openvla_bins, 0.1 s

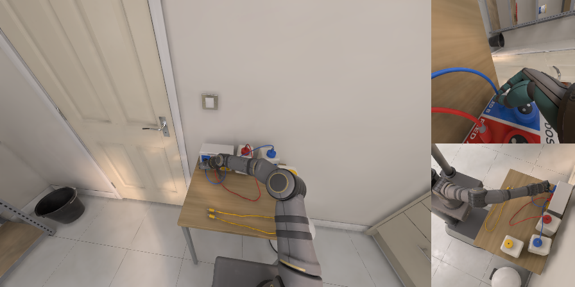R -60 150 863, 3 33 95, -100 -3 4, 0, tips 15 32 104, 15 46 105, 5 38 53. Base. Camera 699, 0 -78 -62

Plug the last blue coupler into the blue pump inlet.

129 128 130 128 128 128 0 128 128 128 128 128 128 128 128 128 128 128 128
